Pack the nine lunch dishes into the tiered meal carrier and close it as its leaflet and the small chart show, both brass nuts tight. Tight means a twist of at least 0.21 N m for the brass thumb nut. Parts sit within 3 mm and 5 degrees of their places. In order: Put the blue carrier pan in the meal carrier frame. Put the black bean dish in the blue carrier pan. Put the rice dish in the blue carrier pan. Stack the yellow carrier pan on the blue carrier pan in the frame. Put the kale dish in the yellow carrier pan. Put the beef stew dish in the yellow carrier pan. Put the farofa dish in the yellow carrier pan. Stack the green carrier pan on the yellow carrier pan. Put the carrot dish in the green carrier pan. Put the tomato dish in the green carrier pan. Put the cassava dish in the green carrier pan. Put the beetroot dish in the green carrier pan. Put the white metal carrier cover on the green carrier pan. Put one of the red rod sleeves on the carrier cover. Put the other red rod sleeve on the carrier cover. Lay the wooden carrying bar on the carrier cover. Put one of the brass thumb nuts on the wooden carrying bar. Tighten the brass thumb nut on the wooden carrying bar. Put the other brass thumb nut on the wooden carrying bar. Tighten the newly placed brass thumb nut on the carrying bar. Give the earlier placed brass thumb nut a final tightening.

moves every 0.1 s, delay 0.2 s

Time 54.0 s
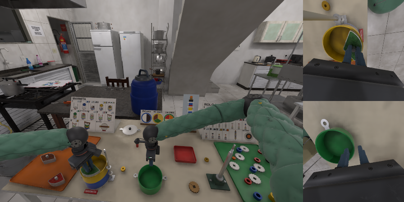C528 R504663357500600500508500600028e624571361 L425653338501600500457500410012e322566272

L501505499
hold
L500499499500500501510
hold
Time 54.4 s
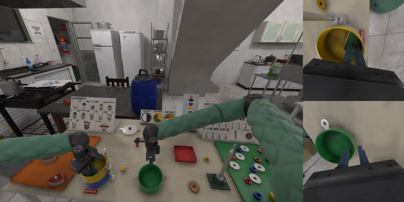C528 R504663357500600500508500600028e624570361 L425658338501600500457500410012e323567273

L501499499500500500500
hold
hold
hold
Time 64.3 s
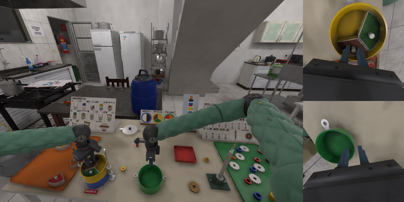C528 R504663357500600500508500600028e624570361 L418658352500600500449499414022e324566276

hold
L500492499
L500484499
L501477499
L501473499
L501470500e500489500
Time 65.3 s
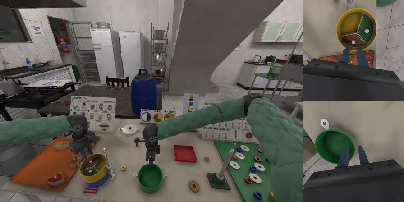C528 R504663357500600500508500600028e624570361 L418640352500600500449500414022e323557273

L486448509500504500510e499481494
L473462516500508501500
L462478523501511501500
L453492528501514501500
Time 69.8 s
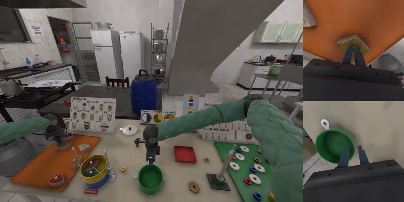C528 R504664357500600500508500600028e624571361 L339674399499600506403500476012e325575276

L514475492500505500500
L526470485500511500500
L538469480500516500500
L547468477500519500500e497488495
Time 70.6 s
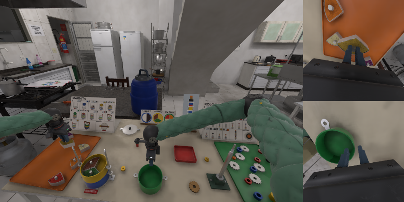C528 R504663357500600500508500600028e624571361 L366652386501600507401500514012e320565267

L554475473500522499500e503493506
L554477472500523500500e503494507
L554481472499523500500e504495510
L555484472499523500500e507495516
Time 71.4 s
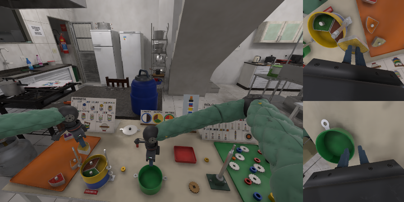C528 R504664357500600500508500600028e624571361 L412637362505600505432500573012e322559270

L545497476499518500500
L535506481499515500500
L521515489500509500500
L510520495500504499500
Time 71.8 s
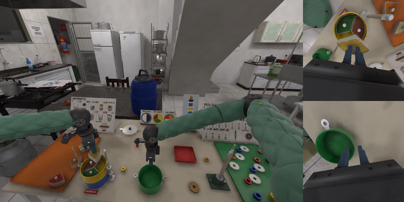C528 R504664357500600500508500600028e624571361 L429635353506600503453500588012e325558277

L503516497e503508506
L500508499
hold
hold
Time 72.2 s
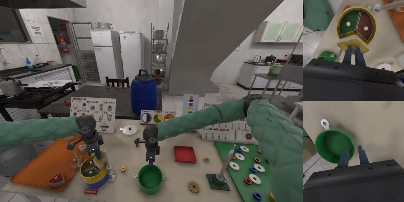C528 R504664357500600500508500600028e624571361 L434643350507600502459501591012e327562281

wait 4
L501499499
hold
L500499498
hold
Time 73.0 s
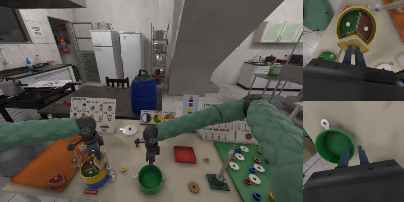C528 R504664357500600500508500600028e624571361 L434644351507600503459501591012e327562281

hold
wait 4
R500504499 L501503500500500501500
R500510499 L501510500
R501520500 L501518500500500501500
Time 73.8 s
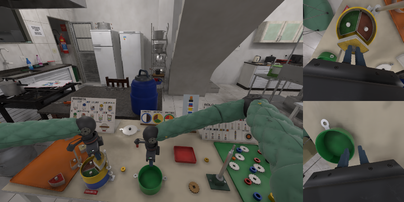C528 R504664357500600500508500600028e623572361 L433644350507600503459500591012e327562281

R501526500 L501523500
R500525499 L502523499
R500520499 L501520498
R501511499 L501512498e504507506
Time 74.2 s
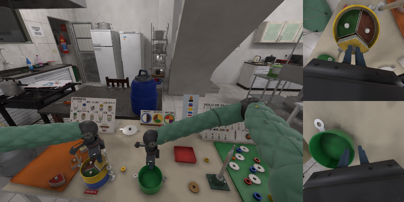C528 R504673357500600500508500600028e622576362 L434652351506600502459500591012e328566283

R501505498500500500472e498505501 L501505499e502502507
R501501499e497500502 L501500499
L500499499
hold
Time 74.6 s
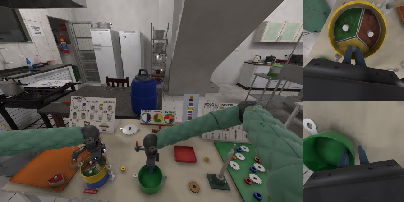C528 R504678357500600500508500600028e622579362 L434657350506600502459500591012e329567284

hold
hold
L501499499500500500510
hold
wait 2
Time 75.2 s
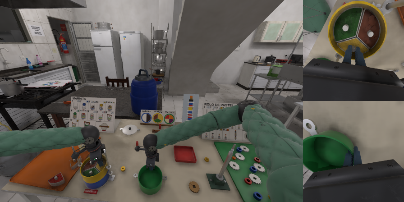C528 R503678357500600500508500600005e621579362 L434658351506600502459500591012e329568284

hold
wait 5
R500493499 L500492499
R500484499 L500484500
R500468499 L499474500
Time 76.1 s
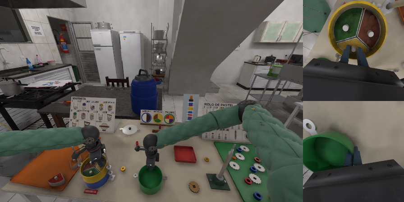C528 R503678357500600500508500600005e621579362 L434658351506600502459500591022e329568284

R501453499e506478499 L495466502500500501510
R500443499e505472499 L484465507
R499439499 L471470514
R495437499e500469500 L458478521
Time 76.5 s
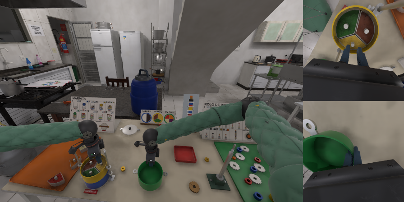C528 R503666357500600500508500600004e624573361 L432648351505600502459500591022e327563281

R489439500e494469502 L450487525499500501500e491495485
R479442502e482471507 L445491526e493496487
R469446502e470474512 L446493526500500502500e495499490
R458455502500501500500e459479516 L447495526500500502500e496501494
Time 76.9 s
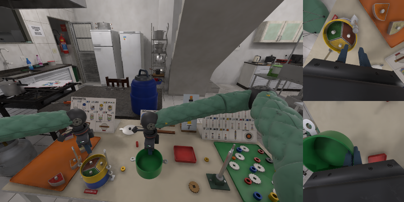C528 R501640357500600500508500600005e624559361 L415638360505600502459500591032e323559274

R451462503e451483518 L447497526e499502498
R447470503e446487517 L447500525500500502500e499503501
R446475503e444490515 L448502524e501504505
R444480503e441494514 L450503524500500502500e504505507
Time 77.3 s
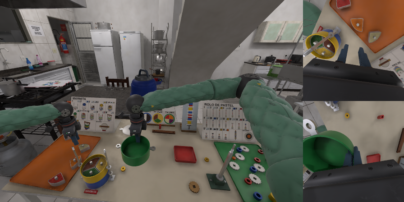C528 R481619359501600500509500600005e602546369 L388637373503600501459501591032e320558267

R442486503e439497511 L454504522500500502500e503505511
R442494503e437501509 L465503517
R441498504500501501500 L475501512
R444500504 L486500507
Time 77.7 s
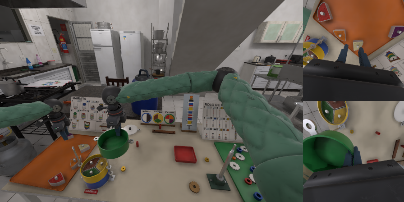C528 R459612360501600500509500600005e584542372 L369639382501600500459501591032e321559267

R450502503 L494499503500500501500
R465506502 L499498500
R480510501
R493509500
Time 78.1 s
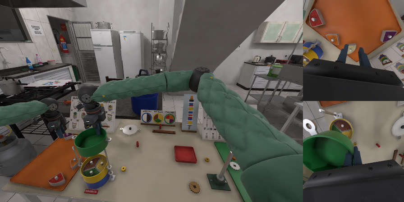C528 R434612362501600500510500600005e559543374 L361640386501600500459501591032e322560267

R499505499
R502501499
hold
hold
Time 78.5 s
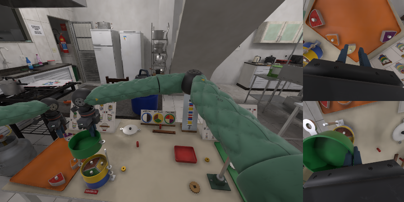C528 R428617363500600500510500600005e553546374 L361640386500600500459500591032e322560267

hold
hold
hold
L502498500
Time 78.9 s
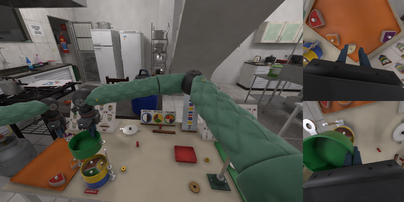C528 R428617363500600500510500600005e554546374 L361640386500600500459500591032e322560267

R502497500 L503498500
hold
R502497499499500500500
hold
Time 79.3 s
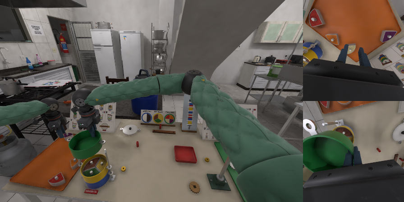C528 R428617363500600500510500600005e554546374 L362640386500600500459500591032e322560268

hold
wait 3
R501504499
R501511498
R501518498 L501498499
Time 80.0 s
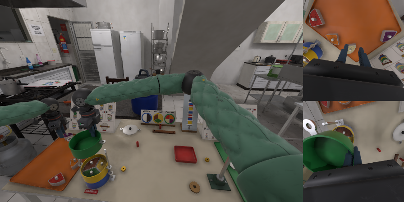C528 R428617363500600500510500600005e554546374 L362640386500600500459500591032e322560268

R501521499500501500500
R502519499e495512501
R502511498
R502504498
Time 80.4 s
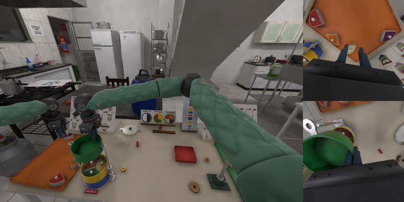C528 R428626363501600500510500599005e553551374 L362640386500600500459500591032e322560268

R503501499
R501500500
R500500501
R499500499
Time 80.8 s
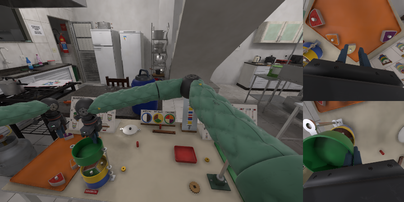C528 R429628362501600499511500599005e553552375 L362640386500600500459500591032e322560268

hold
R502498497
R503498498
R502499499
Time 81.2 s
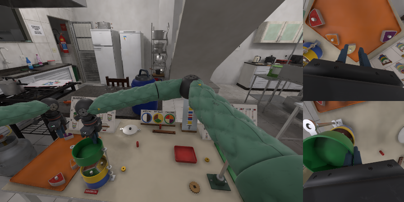C528 R428629362501600500510500599005e553552374 L362640386500600500459500591032e322560268

R501501499
hold
hold
hold
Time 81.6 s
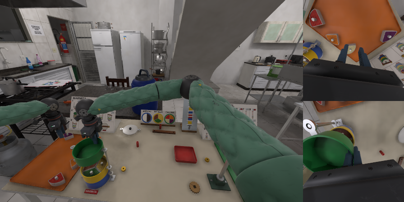C528 R428630363501600500510500599005e553552375 L362640386500600500459500591032e322560268

hold
hold
R501498498
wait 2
R501500498
R501503498
R501505498
R501505498
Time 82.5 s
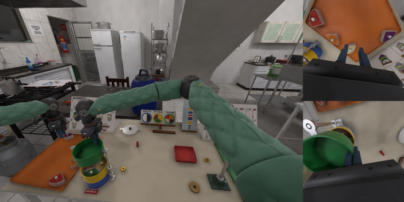C528 R428631362501600500510500599005e552553375 L362640386500600500459500591032e322560268

R502503498
R503501498
R501500499
R498500499
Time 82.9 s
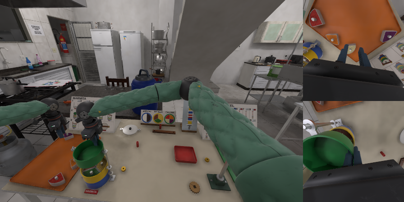C528 R429633362501600500510500599005e553554375 L362640386500600500459500591032e322560267

R500499498
R502499496
R502499498
R502500500
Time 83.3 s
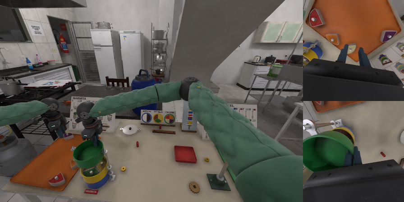C528 R428633362500600500510500599005e552555375 L361640386500600500459500591032e322560268

R500500499
R499500498
R500502498
R501504498
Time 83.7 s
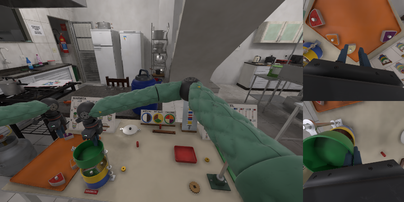C528 R428633363500600499510501599005e552555375 L361640386500600500459500591032e322560268

R501504499
hold
R501503499
hold
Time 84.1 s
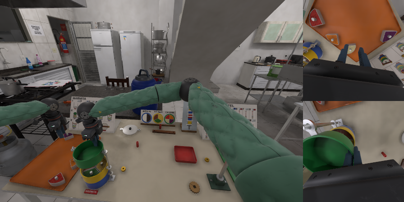C528 R428634362500600498510502599005e552556375 L361640386500600500459500591032e322560268

hold
R501500499
R501498499
R502498499
R503499499
hold
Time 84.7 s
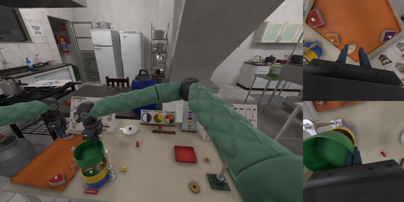C528 R428633363500600499510501599005e552555375 L361640386500600500459500591032e322560268

R501500500
R500499500
R499499500
R499498499
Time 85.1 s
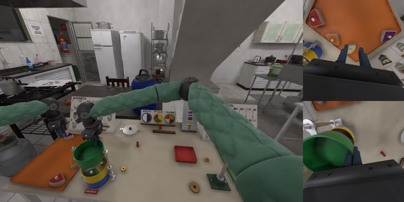C528 R428634363501600499510501599005e552555375 L362640386500600500459500591032e322560268

R499498498
R500498497 L501498499
R501498496
hold
R502498497
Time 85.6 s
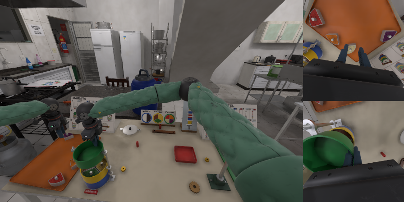C528 R428634362500600500510500599005e552555375 L361640386500600500459500591032e322560267

R503498497
R503498498
R502498499
R501498500
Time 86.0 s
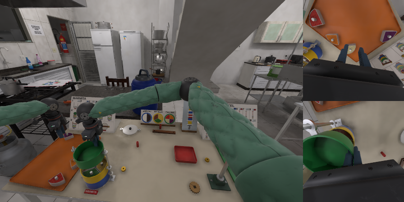C528 R429634362500600500510500599005e553555375 L362640386500600500459500591032e322560267

R500500499
R500501498
hold
hold
hold
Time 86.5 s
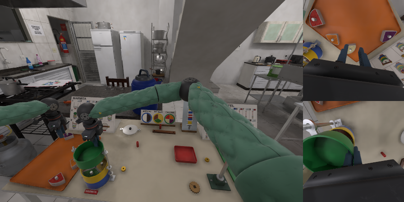C528 R428635362500600500510500599005e552556375 L362640386500600500459500591032e322560268

R501504499
R501511498
R501521498
R501528498
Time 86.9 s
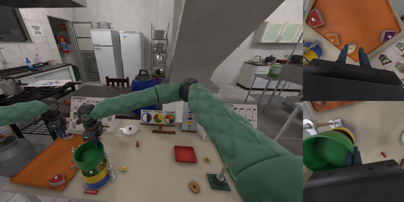C528 R428637363500600500510500599005e552557375 L362640386500600500459500591032e322560268

R501527498
R500520499
R501513498
R501507498
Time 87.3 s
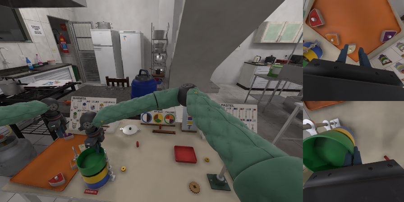C528 R428648362500600500510500599005e551563375 L362640386500600500459500591032e322560267

hold
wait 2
R500500498500500500517
hold
hold
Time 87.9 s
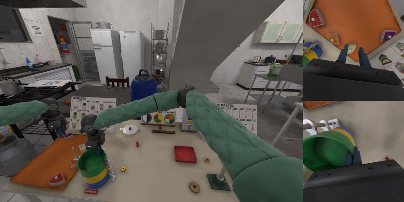C528 R428651363500600500510500599005e551565375 L361640386500600500459500591032e322560268

R501499499
R502494500 L503500498500502500500
R502488500 L507502495501505500500
R501478499 L512508489501511499500
